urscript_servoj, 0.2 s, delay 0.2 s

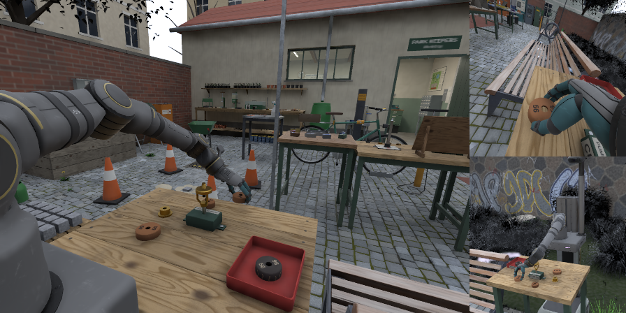R joints 155 -77 140 52 -7 57 136, 647 -59 52, 42 -14 -90, -33 -94 0, 47, tips 13 10 104, 18 69 105, 4 70 105. Torso joints 581. Base. Camera -1 -298 361, 90 36 -25, 38 -92 2
servoj([2.7001, -1.3492, 2.4517, 0.9009, -0.1169, 1.0026, 2.3780])
rq_move(107)
set_thumb([0.013, 0.010, 0.104])
set_index([0.018, 0.069, 0.105])
set_middle([0.004, 0.070, 0.105])
set_torso([0.581])
set_base([0.000, 0.000, 0.0000])

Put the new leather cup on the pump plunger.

servoj([2.2097, -0.8736, 2.1455, 1.7054, -0.0519, 0.5828, 2.0016])
rq_move(154)
set_thumb([0.014, 0.024, 0.102])
set_index([0.018, 0.059, 0.104])
set_middle([0.004, 0.064, 0.104])
set_base([0.000, 0.000, 0.0001])
